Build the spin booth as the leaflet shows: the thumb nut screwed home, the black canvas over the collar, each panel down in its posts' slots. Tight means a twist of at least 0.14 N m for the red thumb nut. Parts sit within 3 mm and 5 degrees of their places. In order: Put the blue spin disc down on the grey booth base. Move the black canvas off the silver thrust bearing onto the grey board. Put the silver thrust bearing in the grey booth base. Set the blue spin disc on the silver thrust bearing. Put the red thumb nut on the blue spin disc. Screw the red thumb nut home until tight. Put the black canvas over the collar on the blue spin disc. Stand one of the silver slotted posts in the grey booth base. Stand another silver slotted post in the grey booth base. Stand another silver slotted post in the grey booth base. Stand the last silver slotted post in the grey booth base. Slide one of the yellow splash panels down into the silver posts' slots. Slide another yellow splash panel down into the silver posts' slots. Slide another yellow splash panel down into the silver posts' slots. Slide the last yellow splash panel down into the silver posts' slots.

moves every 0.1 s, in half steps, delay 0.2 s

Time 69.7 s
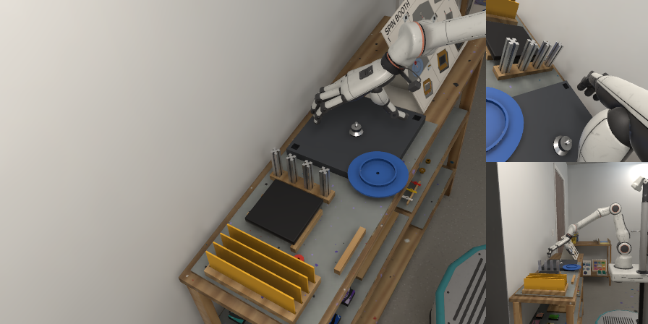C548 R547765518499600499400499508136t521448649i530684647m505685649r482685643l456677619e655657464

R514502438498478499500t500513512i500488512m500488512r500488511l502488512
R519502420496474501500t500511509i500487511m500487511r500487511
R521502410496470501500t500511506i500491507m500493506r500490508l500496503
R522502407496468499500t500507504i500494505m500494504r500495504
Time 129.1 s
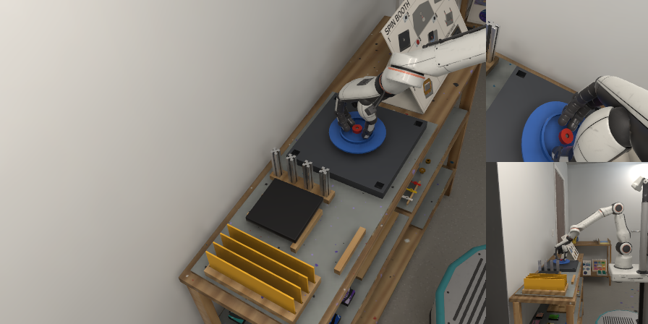C548 R545768516502600500431502572037t521536677i533594678m509595678r486557594l469556585e656657459

R504502501498468501500t500497501
R503502503499468502500t500497500
R505502503500466500500t500499500
R506500502498468499500m501500500
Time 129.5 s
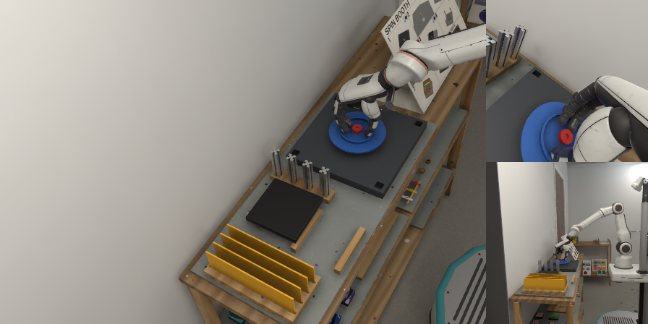C548 R545768516502600499415502552039t522535677i534596679m509595678r486557594l469556585e657656460

R503500503498468501500t500501500
R501500502498468501500i499499499
R501500502498466499500t499502500
R503500503498458499500t499503500
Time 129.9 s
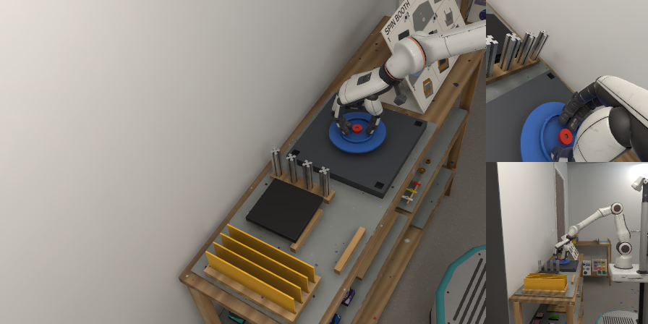C548 R546768517502600500404502529039t522535677i534596679m509595678r486557594l469556585e656657462

R501500502498450501500i500499500
R501500502498448501500
R501500502498444501500t500501500m499501500
R501500502498430501500
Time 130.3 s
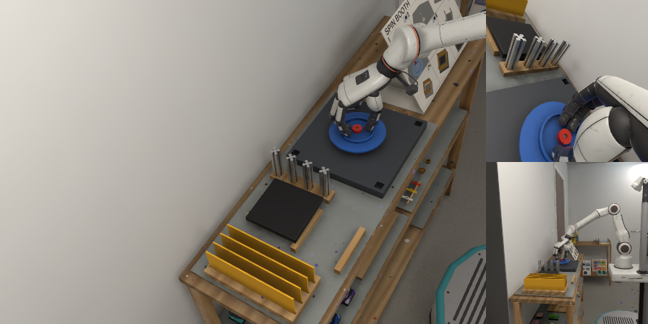C548 R546768517502600500400502498036t521538677i533595678m509594678r486557594l469556585e652658466

R501500504496416499500
R501500504496410499500
R501500504496404499500m501500500
R501500502497402497500
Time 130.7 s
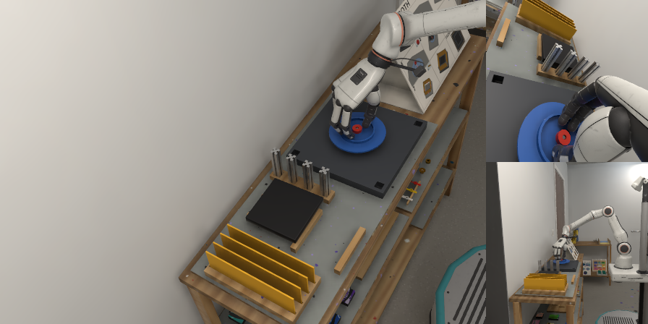C548 R546768518501600501415501448035t521538677i533594678m508595678r486557594l469556585e643663476

R501500502497404497500
R501500502497416495500
R499500502497450495500
R500500500
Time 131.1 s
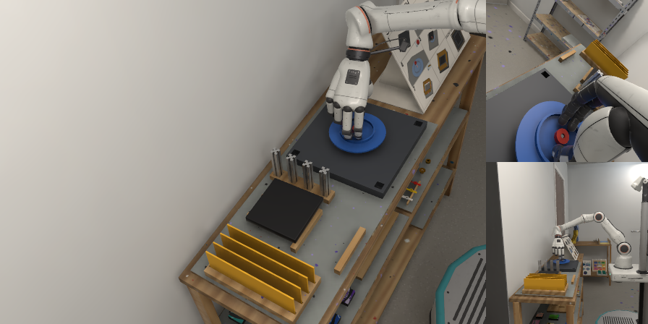C548 R546768518499600500471500404035t521538677i533594678m509595678r486557594l469556585e628675488

hold
hold
R502500499501500498500
Rt500501500m500499500
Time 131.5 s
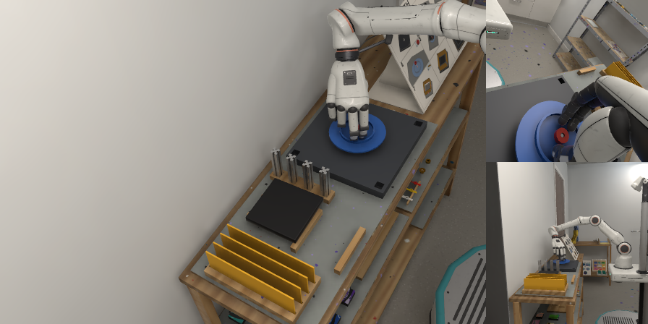C548 R545768518501600499493499400035t521538677i533594678m509595678r486557594l469556585e622681490

R502502499t500506500i500496500m500495500
R502504501m500495500
Rt500506500i500495500m500495500
Rt500506499i500495500m500495500
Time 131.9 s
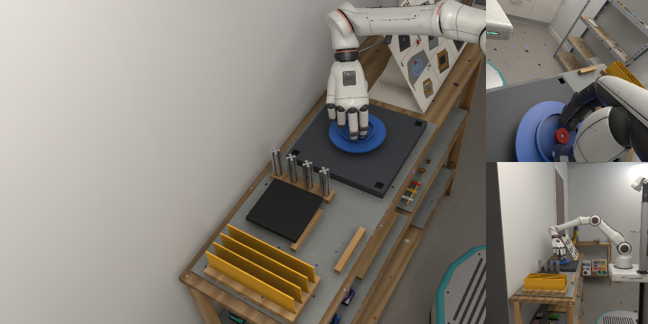C548 R545768518502600499493500400033t521539677i533594678m509593678r486557594l469556585e621681490

Rt500506499m500495500
R502506499t500506499i500495500m499500500
R504506499500524500500t500504499i500499499m500499499
R504506499500560500500t501509497i499497498m500496498r500501497l501500497
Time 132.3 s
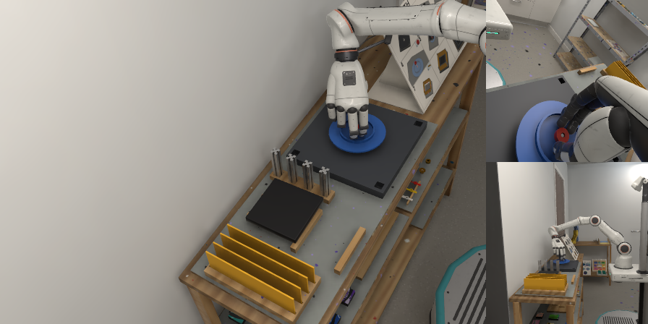C548 R545768518502600499493500400022t521545677i534588678m509587678r486557594l469556585e621681490

R504506499499586502500t502515496i499495498m500494498r500500496l501501496
R505504497499594502500t504515496i499493498m499495498r500500496
R505504497501596502500r500500496l501501496
R505504497501596502500t506514496r500500496
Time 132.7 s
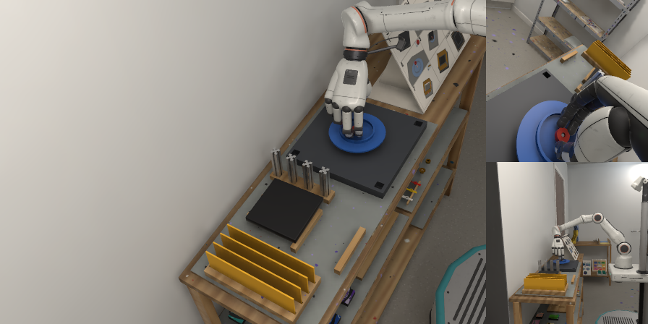C548 R546768519503600499456501410018t519546676i534587677m509585677r486557591l470556582e629674487

R505504495503596503500r500501496l501501497
R503504495503582503500r500501496l500501497
R503502495503568505500
R503504495503558503500r500501496l500501497
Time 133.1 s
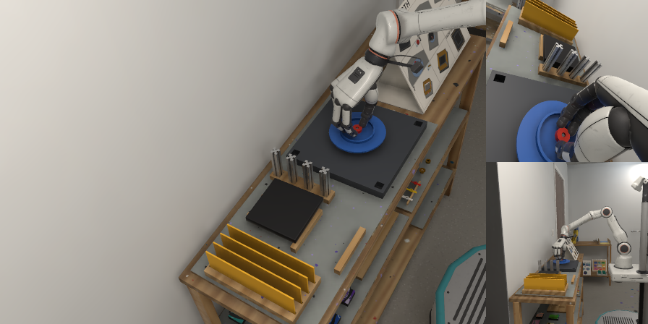C548 R546768518503600499408502461017t519547676i534586677m508585677r486557586l470557578e644662475

R503504495502554501500
R502504494502548501500t506514497r500501497l500501497
R502504494502540501500r499502498
R502504494502534501500
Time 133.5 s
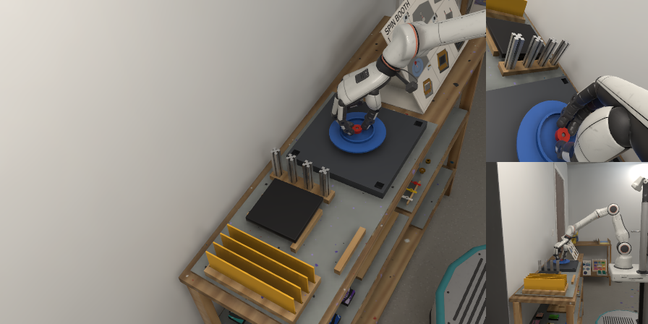C548 R546768518502600498400502507017t519547676i534586677m508585677r486559582l469559574e653658466

R502504494502532501500
R502504494502532501500t507514496i498493498r500501499
R500504494502532499500
R500504494501532498500
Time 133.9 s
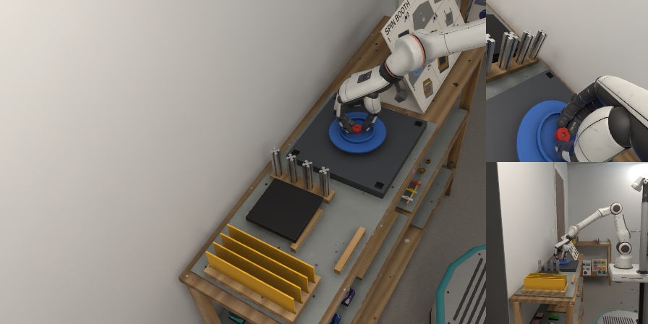C548 R546768518501600498406502534017t519547676i534587677m508585677r486560580l469559573e656657462

R500504494500532500500
R500504494502534501500
R500504494502534499500
R500504494501534498500t508513496m500495498
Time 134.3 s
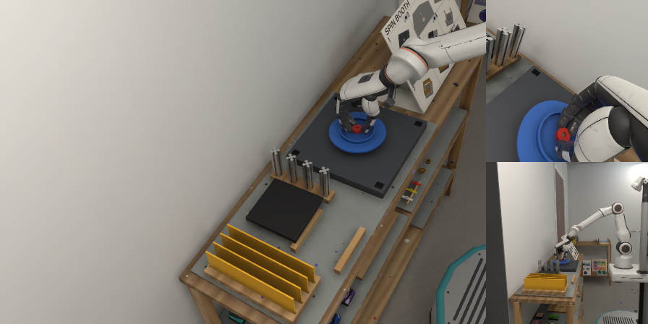C548 R546768518501600498417502556017t519548676i533587677m508585677r486561580l469559572e657656460

R499504496501534498500
R500506494501534498500
R498506493501544498500
R497506495501564498500
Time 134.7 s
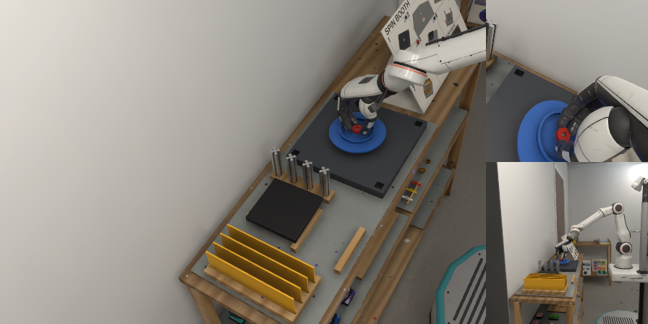C548 R546768518501600499434502575017t520548676i533587677m508585677r486561580l469559572e656657459

R497506495501578498500
R497506495501584496500
R495506495501592496500
R495506497501596496500
